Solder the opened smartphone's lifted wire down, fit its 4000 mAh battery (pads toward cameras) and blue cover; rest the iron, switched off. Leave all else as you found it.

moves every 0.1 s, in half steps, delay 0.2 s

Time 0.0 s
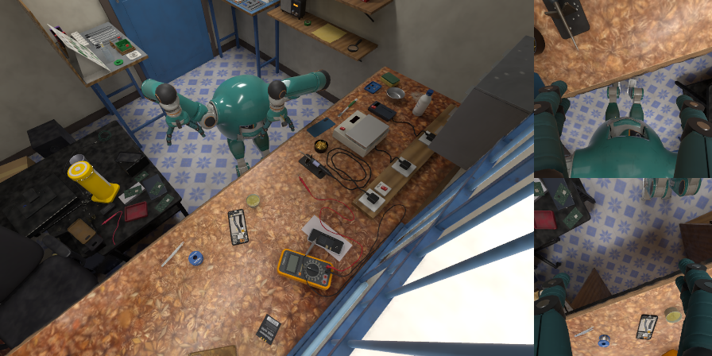C558 R402708436501600500593499536126t500425646i512574647m488574647e363686488 L501720453500600500406500465126t500575645i512426647m488426647e552689501

hold
R500496500 L500496500
R500486502e506480511 L500486502e502502490
R499472504e509462518 L500472502e503496484
R500460502498500500500e507454516 L500460502498500500500e501484486
R500452500e506454509 L500452502e496476489
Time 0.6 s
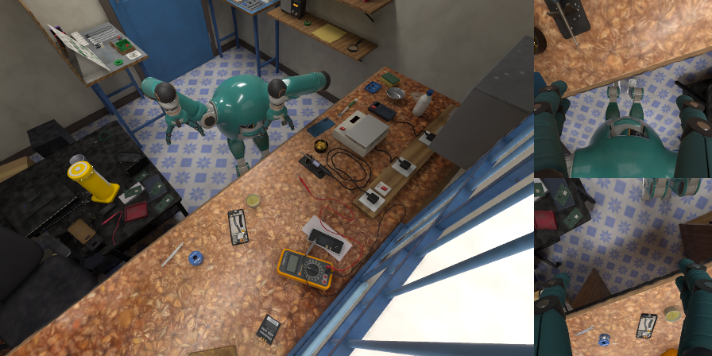C558 R402704436501600500593499536126t500425646i512574647m488574647e364681490 L500716453500600500406500465126t500575645i512426647m488426647e552689499

R500446502e507452505 L500446502e491470492
R500450502e505454505 L498448502e491466496
R500456502e503456507 L498454500e492464500
R500458502498500500500e501456506 L500458500498500500500e494464501
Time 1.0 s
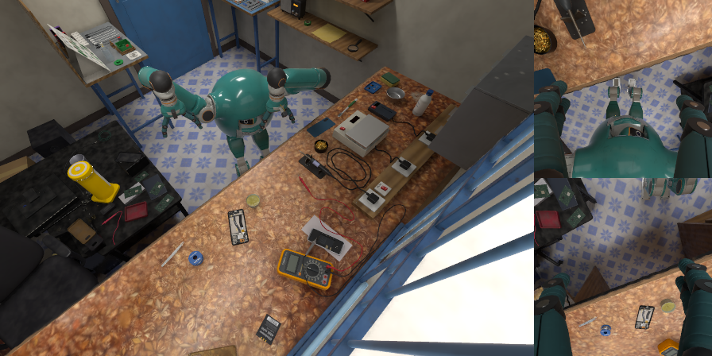C558 R402693436501600499593499536126t500425646i512574647m488574647e366671491 L500705454500600499406499465126t500575645i512426647m488426647e550682497

R500456502e500456508 L500458502e495462503
R500460502e498456508 L500460502e495460505
R500460502e498454508 L500460502e495458507
R500458500e500452508 L500456502e492456511
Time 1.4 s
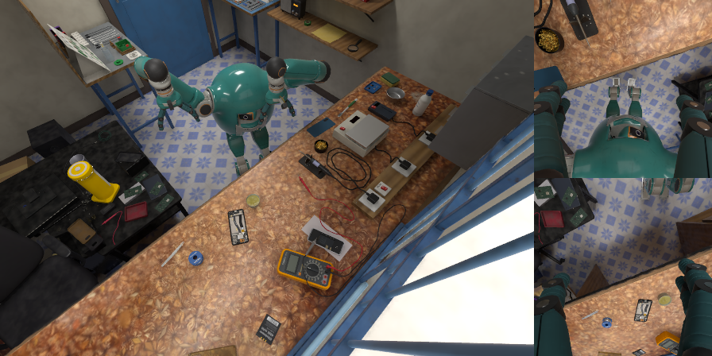C558 R401683437501600499593500536126t500425646i512574647m488574647e366661493 L500695454500600498406499465126t500575645i512426647m488426647e549674498

R500456500e502450509 L500454502e489454512
R500458502e500452508 L500458500498500498500e489456512
R500462500e499454506 L500462500e489460512
R500464498e499456504 L500464500500500500500e487462514
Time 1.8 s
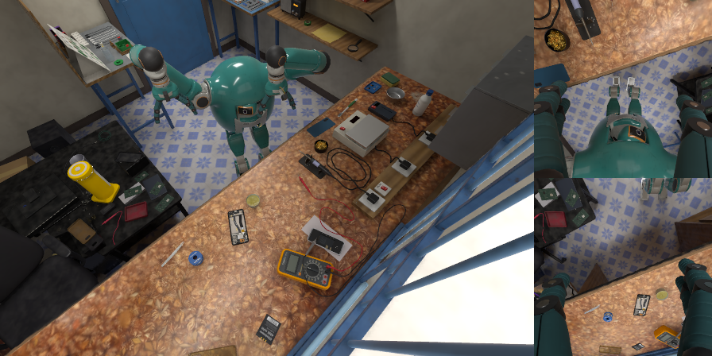C558 R401673437501600499593500536126t500425646i512574647m488574647e366650494 L500685454501600497406500465126t500575645i512426647m488426647e547664501

R501470494e500458502 L501472496502500502500e487466516
R504484493502500500500e502464500 L504486493e487472516
R504500491e503482495 L504502491504500501500
R504506491502500500500e504500491 L504510493
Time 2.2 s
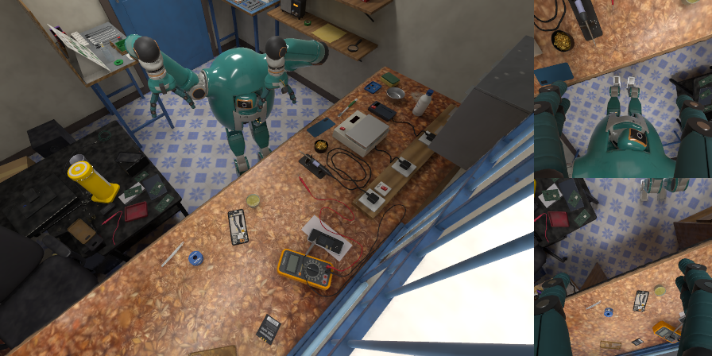C558 R402667437501600499593500536126t500425646i512574647m488574647e367640495 L500679454500600498406499465126t500575645i512426647m488426647e544656504

hold
R500494502
hold
hold
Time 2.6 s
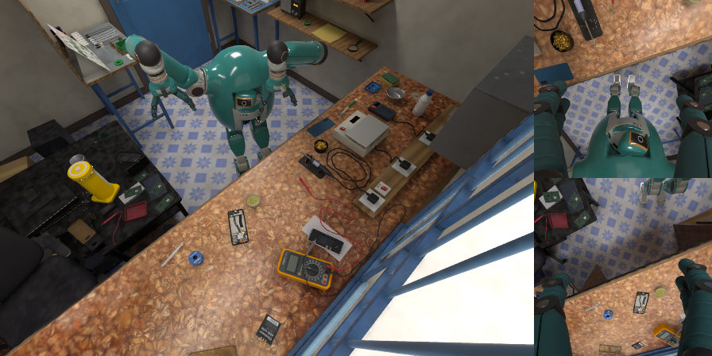C558 R402668435500600501593499536126t500425646i512574647m488574647e367640493 L501680452500600500406500465126t500575645i512426647m488426647e544657504

hold
hold
hold
hold
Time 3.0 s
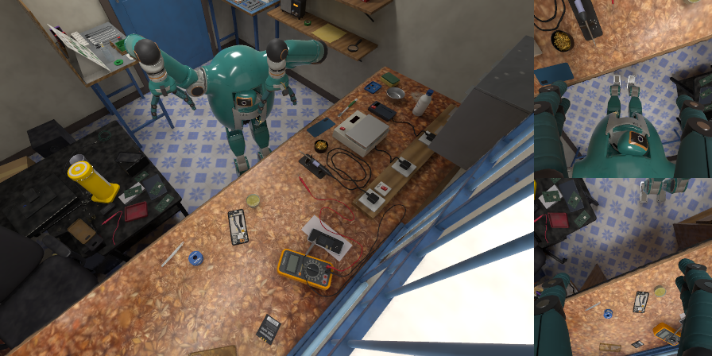C558 R402668435500600500593499536126t500425646i512574647m488574647e367640493 L501680453500600500406500465126t500575645i512426647m488426647e544657504

hold
Rt500501500i500499500m500499500 L524508505497498495500t500498500i500502500m500502500e519490518
Rt500510500i500490500m500490500 L553518509493496493500t500490500i500510500m500510500e541480539
Rt500512500i500488500m500488500 L577526511492496490500t500488500i500512500m500512500e554474558
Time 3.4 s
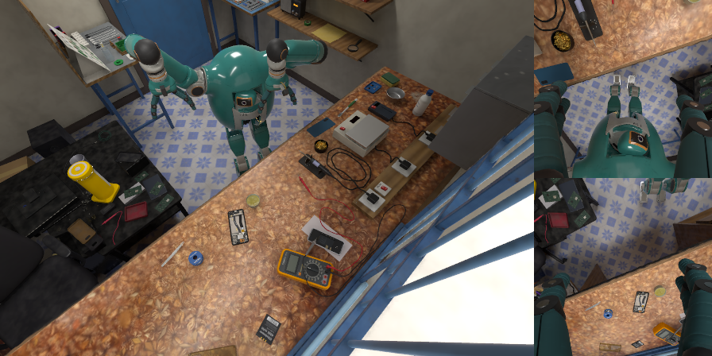C558 R402668435501600500593499536126t500425646i512574647m488574647e367640494 L503681453502600499407501464126t500575646i512426647m488426647e545656505

Rt500511500i500489500m500489500 L589532514491496486500t500489500i500511500m500511500e555476564
Rt500508499i500490499m500490499 L595534515489494484500t500492500i500511500m500511500e557486564
Rt500507500i500489500m500489500 L597536515489494486500t500493500i500511500m500511500e558502556
Rt500506500i500489500m500489500 L599538516489494486500t500494500i500511500m500511500
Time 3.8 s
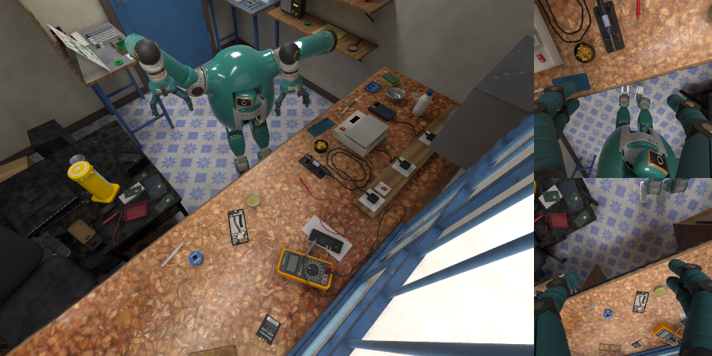C558 R402668436501600500593499536104t500438646i512560647m488560647e367640494 L522688456512599492409508460104t500562646i512440647m488440647e557651519

Rt500506500i500488500m500488500 L599536514489494484500t500494500i500511500m500511500
Rt500507500i500489500m500489500 L597536513489494484500t500494500i500511500m500511500
Rt500508500i500489500m500489500 L597536515489494484500t500493500i500511500m500511500
Rt500508500i500488500m500488500 L597536515489494484500t500492500i500511500m500511500
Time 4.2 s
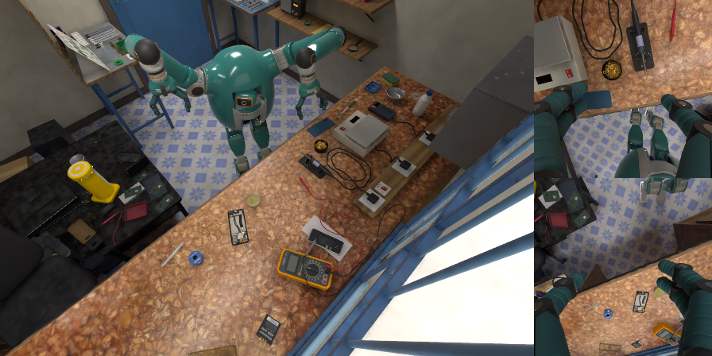C558 R402668436501600500593499536083t500446646i512546647m488546647e367640494 L544696459524596484412514455084t500554646i512453647m488453647e570656530

Rt500508500i500490500m500490500 L597536515489494484500t500491500i500510500m500510500e538524553
Rt500509500i500495500m500495500 L597536513489494484500t500491500i500505500m500505500e534522554
Rt500509500i500496500m500496500 L597536513489494484500t500491500i500504500m500504500
Rt500510500 L597538513489494484500t500491500
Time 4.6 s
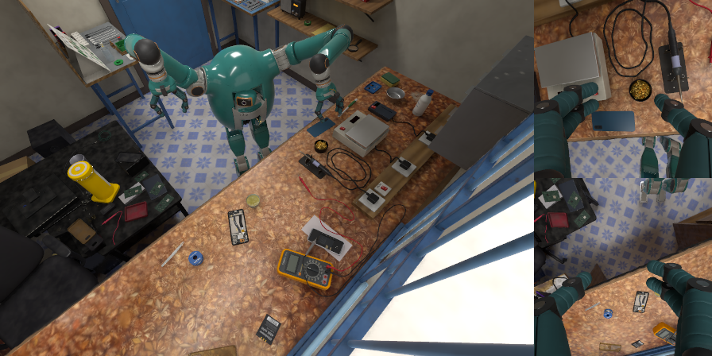C558 R402668436501600500593499536063t500455646i512535647m488535647e367640494 L566704462536591478416521450063t500545646i512465647m488465647e579662541

Rt500502499i500495499m500495499 L599538514489494484500t500498499i500504499m500504499
Rt500510498i500490498m500490498 L599538516489496484500t500490498i500511498m500511498
Rt500503500i500498500m500498500 L597538515489496484500t500498500i500502500m500502500
Rt500512498i500494499m500494499 L597536513489494484500t500489498i500506499m500506499
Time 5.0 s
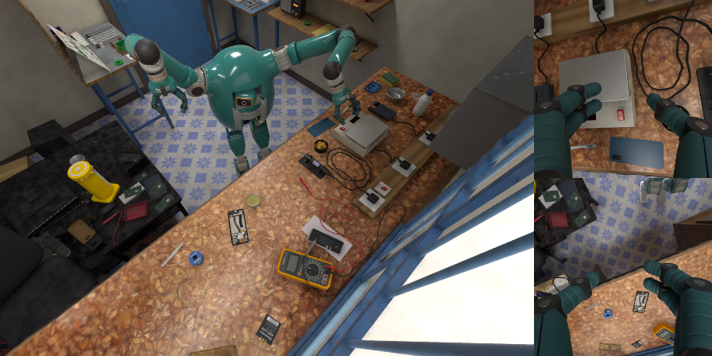C558 R402668436501600500593499536050t500463645i512530646m488530646e367640494 L589713464548583472421527444051t500537645i512469646m488469646e585669552

Rt500499501i500505501m500505501 L595536513489494486500t500500501i500495501m500495501
L589534512489494486500
L579530512491496486500
Ri500503500m500503500 L563524511492496488500t500502500
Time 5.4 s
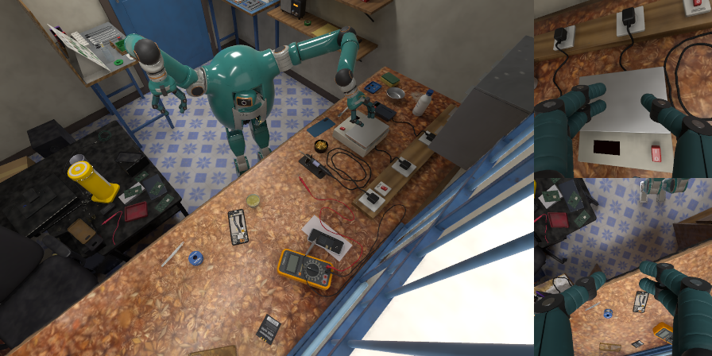C558 R402668436501600500593499536045t500468645i512530646m488530646e367640494 L610721467558575468427531439045t500532645i512469646m488469646e588675560

L547518507493496493500
L526510503497498495500
hold
L500500500
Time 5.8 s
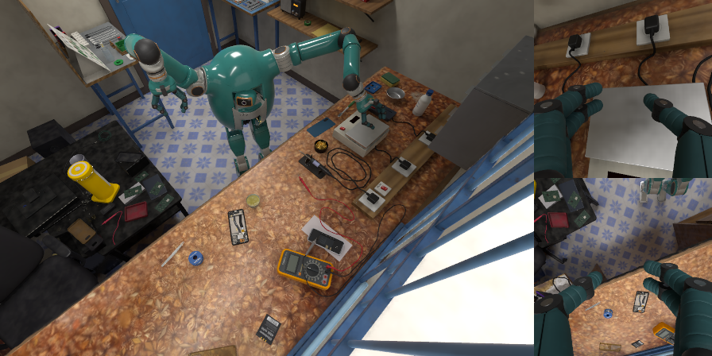C558 R402668436501600500593499536050t500466646i512533646m488533646e367640494 L621725469564570467431532436049t500534645i512467647m488467647e589677563

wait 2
B502498501
B505494503
B509490506
B514487508
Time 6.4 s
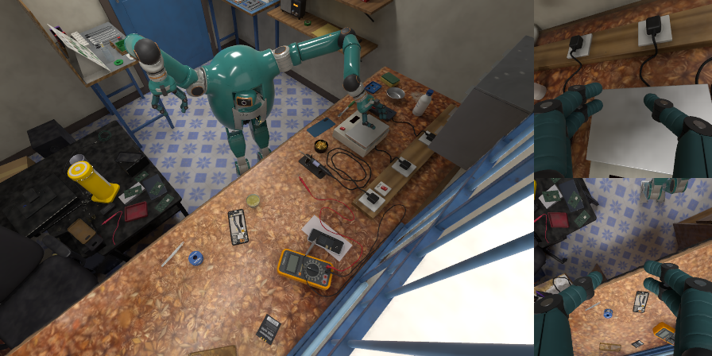C558 R402667435500600500593500536050t500466646i512533646m488533646e367640492 L621725469564569467431532435050t500534645i512467647m488467647e588677562

B518483509
B520479511
R498500498 B523476513
B526473515
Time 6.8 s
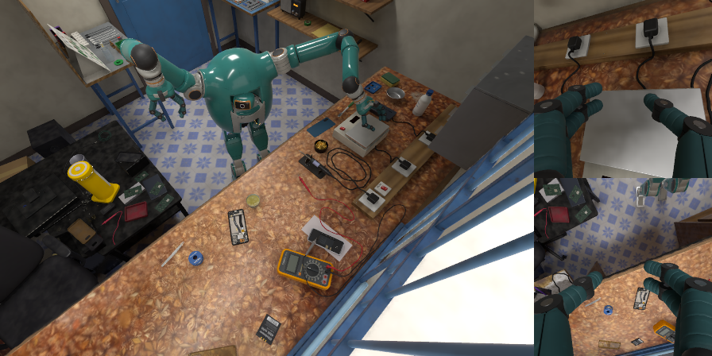C558 R401668425500600500592500538050t500466646i512533646m488533646e364640480 L619725464565569468432532434050t500534645i512467647m488467647e584677557

B529471517
B532469518
B534467519
B535465520
